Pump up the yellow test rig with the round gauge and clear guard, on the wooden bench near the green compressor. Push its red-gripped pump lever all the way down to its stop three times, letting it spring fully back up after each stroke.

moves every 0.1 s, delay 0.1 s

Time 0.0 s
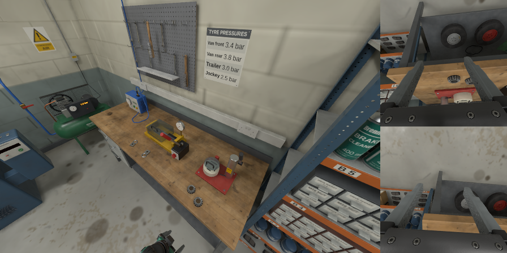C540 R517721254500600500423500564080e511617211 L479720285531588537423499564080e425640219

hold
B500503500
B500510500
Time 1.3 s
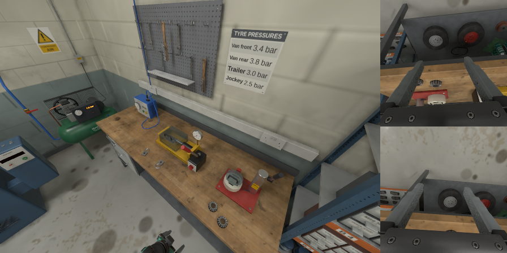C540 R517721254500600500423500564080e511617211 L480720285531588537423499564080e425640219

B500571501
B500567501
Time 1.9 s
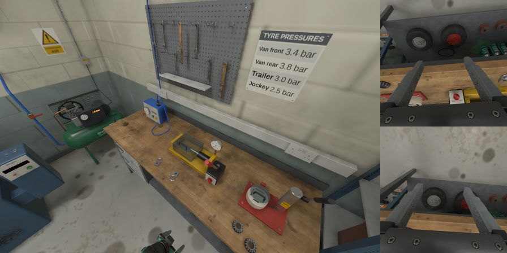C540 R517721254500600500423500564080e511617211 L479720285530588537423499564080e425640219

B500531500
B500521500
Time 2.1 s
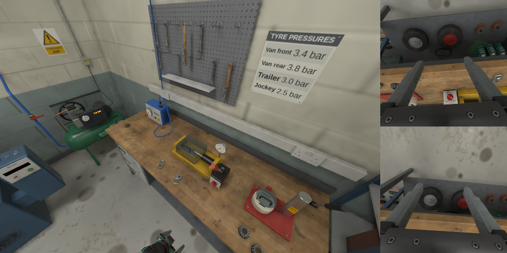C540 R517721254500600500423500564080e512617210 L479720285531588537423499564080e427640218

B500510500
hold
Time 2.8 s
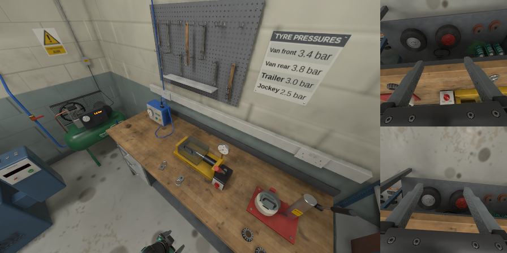C540 R517721254500600500423500564080e511617211 L480720285531588537423500564080e425640219

L519453521510500491460
L525442527512500489500
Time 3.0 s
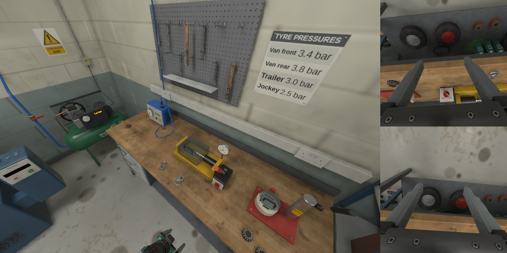C540 R517721254500600500423500564080e511617211 L482714287534585541423499564080e424640218

L529435532514500488500
L530434533514500488500
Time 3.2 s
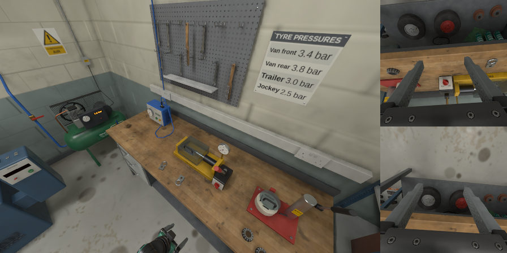C540 R517721254500600500423500564080e511617211 L486703292539579547423500564079e424640218

L531434534514500489460
L531435535514500489460
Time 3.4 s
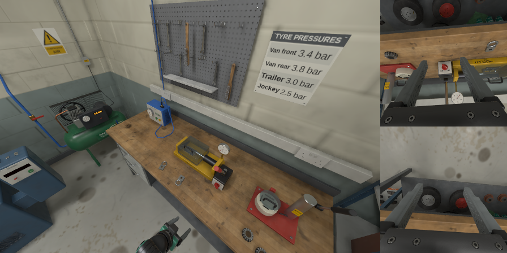C540 R517721254500600500423500564080e511617211 L492692298545572553423500564050e426640220

L532436535513500489466
L532438536513500489500
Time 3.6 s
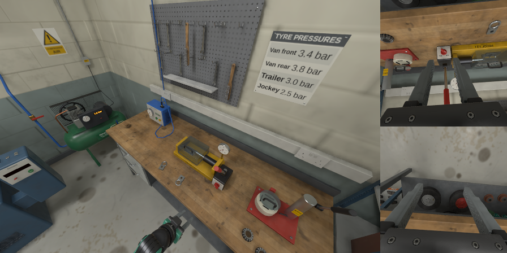C540 R517721254500600500423500564080e511617211 L496683303548566558423500564029e427640221

L532439536512500490500
L533440537512500490500
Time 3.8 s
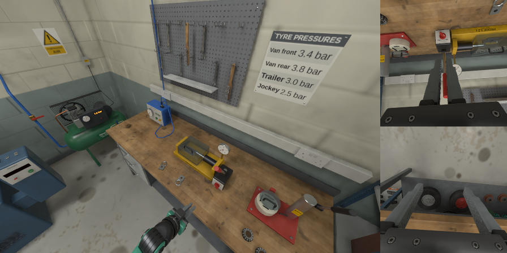C540 R517721254500600500423500564080e511617211 L503669311553556564423500564007e432640227

L533441537511500491500
L533444537511500491500
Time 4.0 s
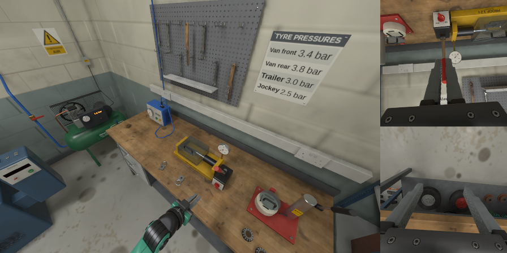C540 R517721254500600500423500564080e511617211 L509658317556548567423500564007e436639232

L528453532509500493500
L522465524506500495500
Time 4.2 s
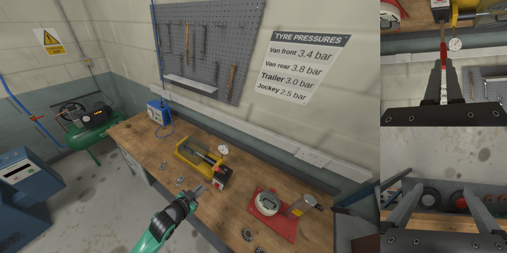C540 R517721254500600500423500564080e511617211 L515648324559541570423500564007e441637237

L513480514503500497500
L505491506
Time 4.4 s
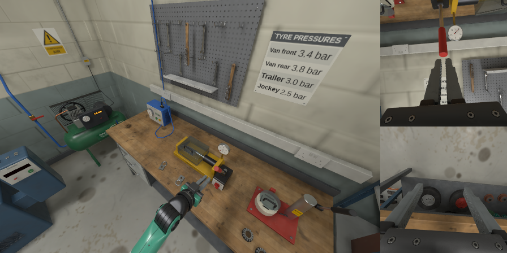C540 R517721254500600500423500564080e511617211 L519642328560537571423500564007e444635240

hold
hold
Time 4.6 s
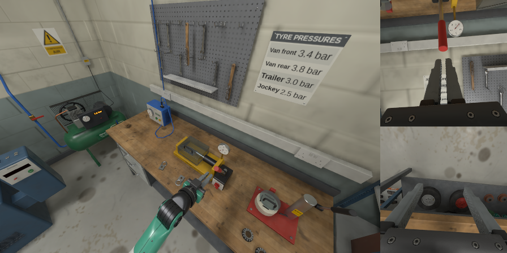C540 R517721254500600500423500564080e511617211 L520641329560536572423500564007e444635241

hold
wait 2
L519501522
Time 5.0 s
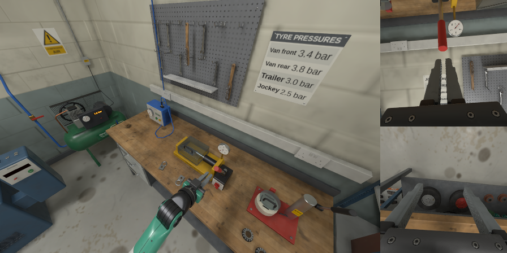C540 R517721254500600500423500564080e511617211 L519641329560536572423500564007e444635240

L537503543499500501500
L547506556498500502500
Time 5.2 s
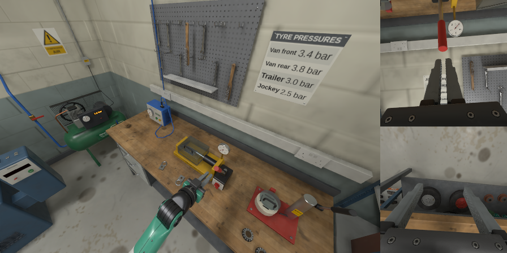C540 R517721254500600500423500564080e511617211 L523642332560536572423500564007e449632246

L543512551496500503500
L528518534496500503500
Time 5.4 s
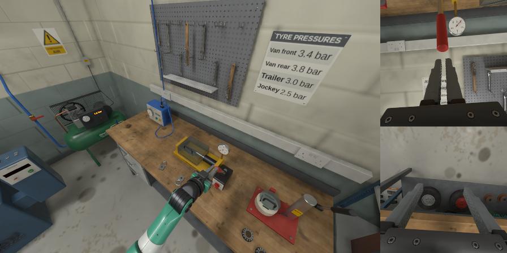C540 R517721254500600500423500564080e511617211 L532643343560538571423500564007e456625255

L512522515
L492529491498500502500
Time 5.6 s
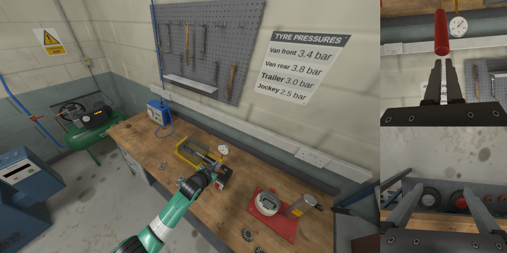C540 R517721254500600500423500564080e511617211 L537646349559540570423500564007e460620259

L477535473497500503500
L467547460495500504500
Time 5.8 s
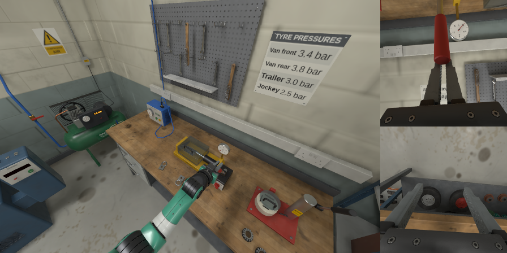C540 R517721254500600500423500564080e511617211 L535649347559540570423500564008e457623256

L464557456494500505500
L467562459494500505500
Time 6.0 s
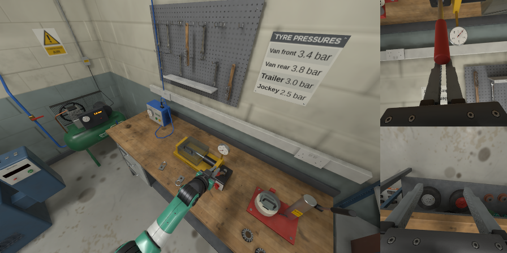C540 R517721254500600500423500564080e511617211 L531654342558542569423500564008e455627253

L469565463494500505500
L473566467494500505500
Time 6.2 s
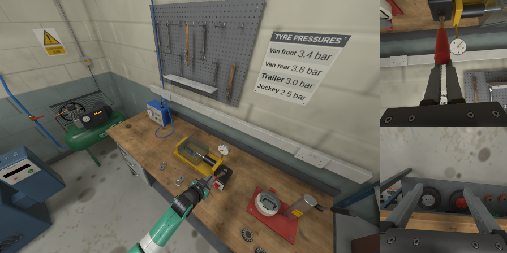C540 R517721254500600500423500564080e511617211 L525663335557545568423500564008e450631247

L476565472494500505500
L481558477495500505500
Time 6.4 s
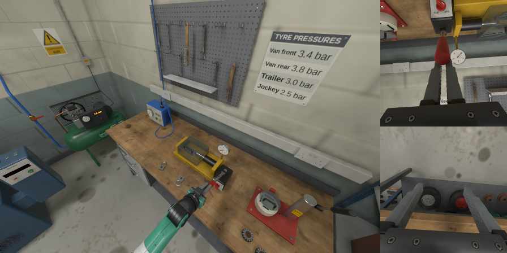C540 R517721254500600500423500564080e511617211 L520675329556549567423500564008e445635242

L484552481
L488540486496500504500
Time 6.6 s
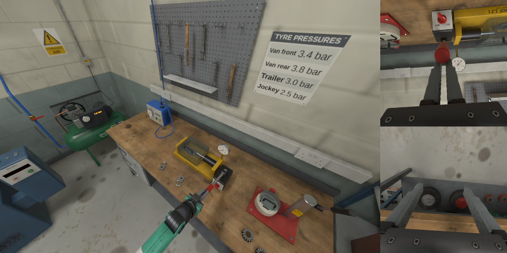C540 R517721254500600500423500564080e511617211 L518683326556550566423500564008e444635241

L491530489
L492522491
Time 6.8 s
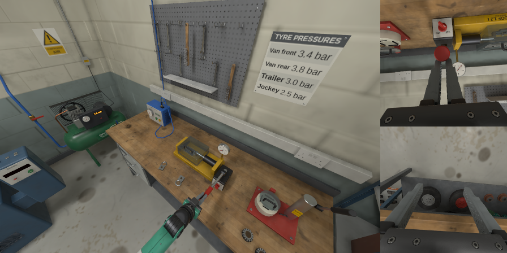C540 R517721254500600500423500564080e511617211 L517687325556550566424500564008e444635241

hold
hold
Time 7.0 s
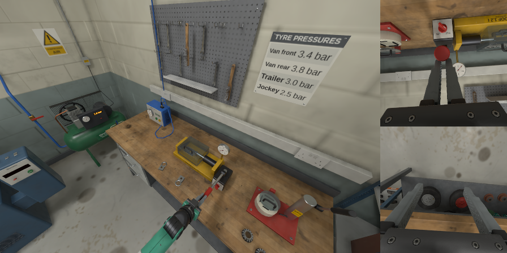C540 R517721255500600500423500564080e511617211 L517687325556549567424500565008e444636240

L499497499496500503500
L506472507497500502500
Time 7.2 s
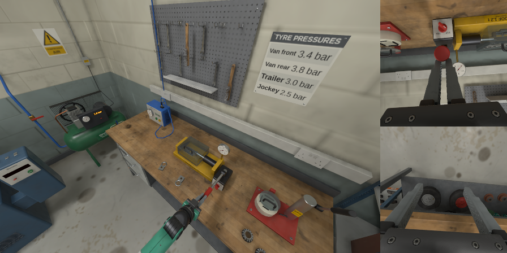C540 R517721255500600500423500564080e511617211 L517687325556549567424500565008e444636240

L516447519500500500500
L525436530503500498500
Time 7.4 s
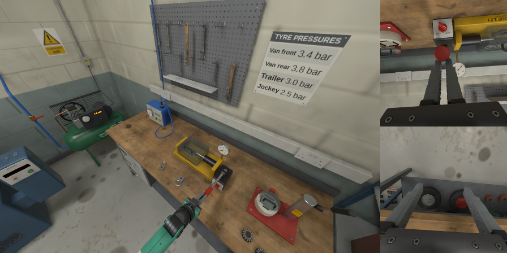C540 R517721254500600500423500564080e511617211 L518681327556550566424500565008e445635242

L532435540504500497500
L538436547504500497500
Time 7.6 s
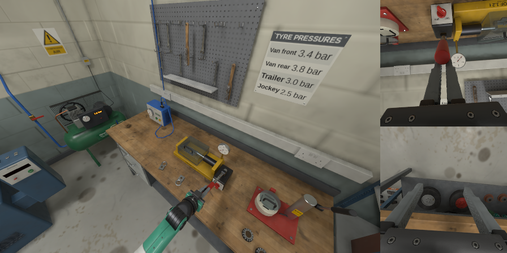C540 R517721254500600500423500564080e511617211 L522672331557548567424500565008e447634244

L541443551504500497500
L542452551503500497500
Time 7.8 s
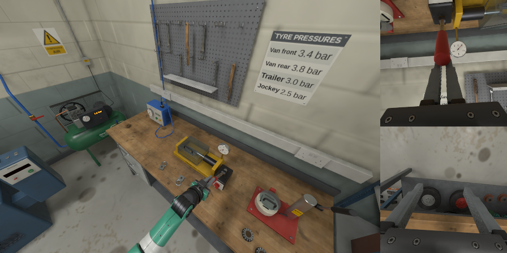C540 R517721254500600500423500564080e511617211 L530658341558544568424500565007e456625255

L534465541503500498500
L520478524
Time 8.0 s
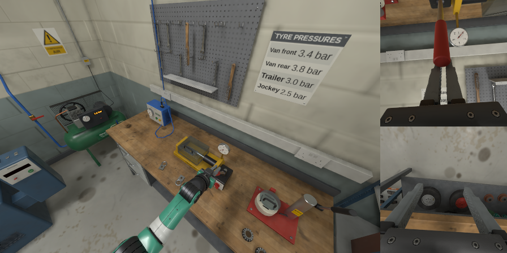C540 R517721254500600500423500564080e511617211 L538650350559542569424500565007e463615263

hold
hold
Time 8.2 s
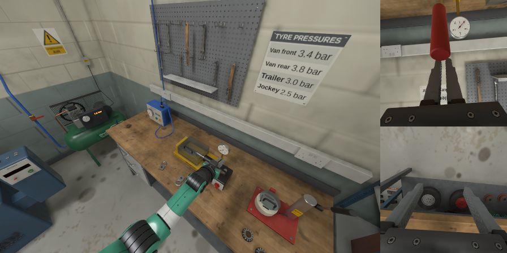C540 R517721254500600500423500564080e511617211 L541646354559541570424500565007e465612265

hold
hold
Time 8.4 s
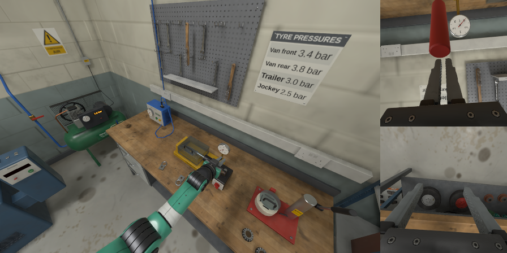C540 R517721254500600500423500564080e511617211 L541646354559541570424500565007e465612265

L491508489
L482516478499500500500
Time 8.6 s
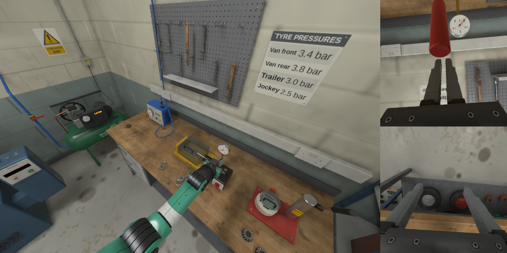C540 R517721254500600500423500564080e511617211 L540646353559541570424500565007e464613264

L472528466498500501500
L469535462497500502500
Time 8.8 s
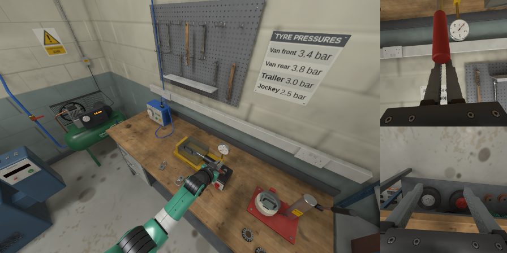C540 R517721254500600500423500564080e511617211 L536650348559541570424500565008e459621259

L466546459496500504500
L464556456495500505500
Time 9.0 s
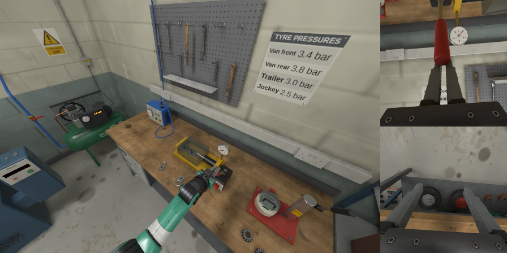C540 R517721254500600500423500564080e511617211 L530656341558543569424500565008e454627252

L467560460494500505500
L470563464494500505500
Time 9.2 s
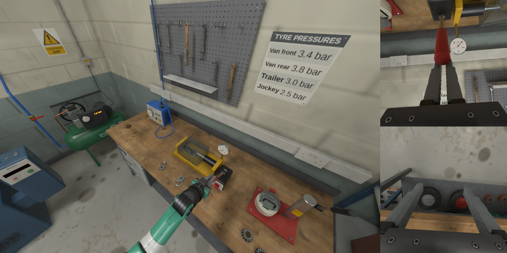C540 R517721254500600500423500564080e511617211 L525665334557546568424500564008e449632246

L474563469494500505500
L477562473495500505500
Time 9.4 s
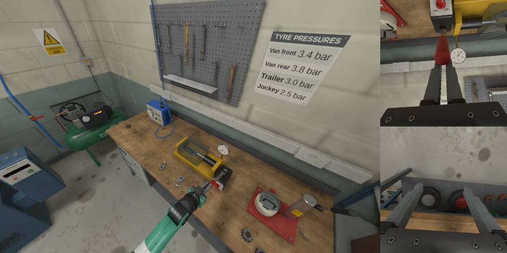C540 R517721254500600500423500564080e511617211 L521674329556549567424500565008e446634243

L481556478495500504500
L485549482
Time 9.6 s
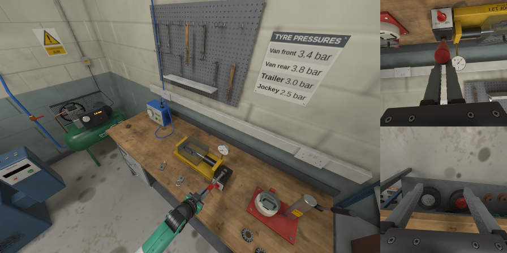C540 R517721254500600500423500564080e511617211 L518682326556550566424500565008e444635241

L488537486
L491528489
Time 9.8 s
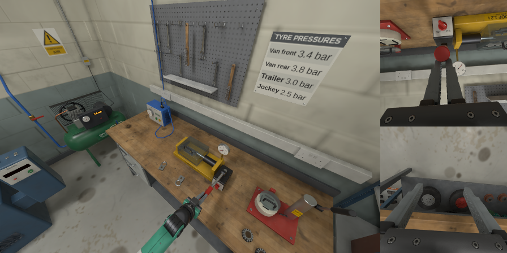C540 R517721254500600500423500564080e511617211 L517687325556550566424500565008e444635241

L492521491
L494516493
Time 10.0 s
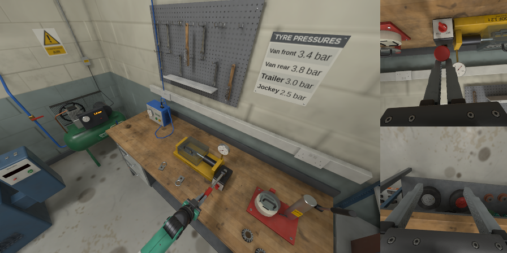C540 R517721255500600500423500564080e511617211 L517687325557549567424500565008e444636240

L499496499496499504500
L506472507497499502500
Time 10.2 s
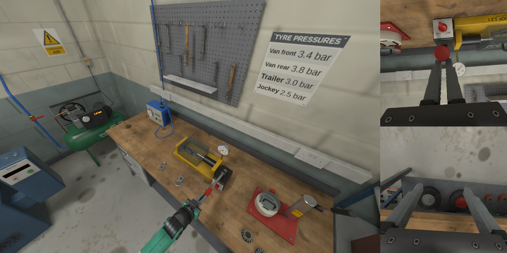C540 R517721254500600500423500564080e511617211 L517687325556550566424500565008e444635240

L516447519500500500500
L524437530502500498500
